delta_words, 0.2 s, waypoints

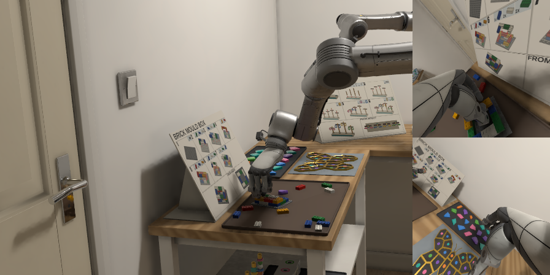R 427 233 2015, 0 100 0, -97 0 23, 104, tips 9 -10 133, 25 112 135, 7 113 135, -11 113 131. L 133 500 1562, 0 100 0, 64 0 77, 0, tips 18 -39 120, 19 -63 122, 7 -47 77, -11 -43 69. Camera 528, -1 19 98, 100 6 0

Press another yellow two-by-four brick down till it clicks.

R left 1 up 1 L up 13 away 1 cw 1 open 18t497513503i498489503m500500501r500500502
